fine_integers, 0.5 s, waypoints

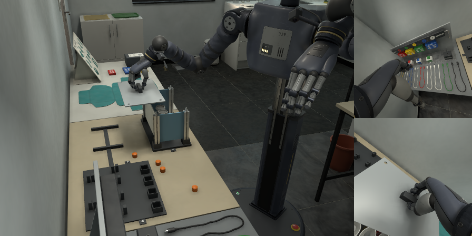R 440 -482 1061, 1 -1 -100, 87 -49 1, 13, tips 16 32 124, 24 60 125, 6 60 125, -10 42 56, -22 42 51. L 600 329 1324, 0 0 -100, -100 0 0, 96, tips 15 12 123, 21 -106 124, 4 -106 125, -13 -107 122, -28 -104 102. Base. Camera 1279 595 1638, -63 -62 -48, -70 71 1
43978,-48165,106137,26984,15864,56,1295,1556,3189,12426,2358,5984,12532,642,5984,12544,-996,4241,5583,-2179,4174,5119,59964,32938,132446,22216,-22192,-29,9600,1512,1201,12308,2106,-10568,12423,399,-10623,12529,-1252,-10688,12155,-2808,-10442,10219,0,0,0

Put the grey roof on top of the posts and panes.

35088,-42336,105137,26988,16029,23,0,1644,4879,11824,2173,5097,12233,587,5123,12183,-1009,4270,5569,-2141,4173,5114,59960,33014,132428,22224,-22198,-11,9600,1512,1200,12309,2106,-10568,12422,399,-10623,12529,-1252,-10688,12155,-2808,-10442,10219,-16,0,-2
